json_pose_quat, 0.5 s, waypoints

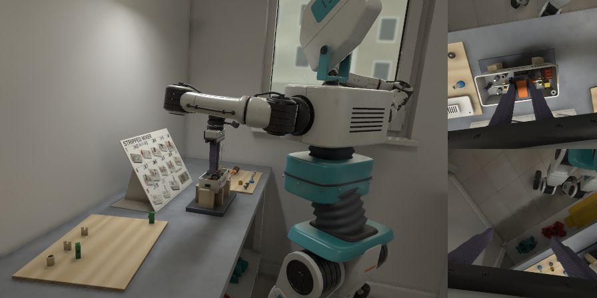R 319 -320 309, 0 0 -100, 0 100 0, 128. L 470 159 151, -1 0 -100, -65 76 0, 31. Base. Camera -560 860 486, 79 -57 -20, -58 -82 6
{"right": {"position": [0.319, -0.320, 0.309], "rotation": [0.000, -0.001, -1.000, 0.000], "gripper": 0.128}, "left": {"position": [0.470, 0.159, 0.151], "rotation": [0.004, 0.348, -0.938, 0.001], "gripper": 0.031}, "base": [0.000, 0.000, 0.000]}

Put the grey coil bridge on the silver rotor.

{"left": {"position": [0.470, 0.159, 0.136], "rotation": [0.003, 0.348, -0.937, 0.001], "gripper": 0.000}}
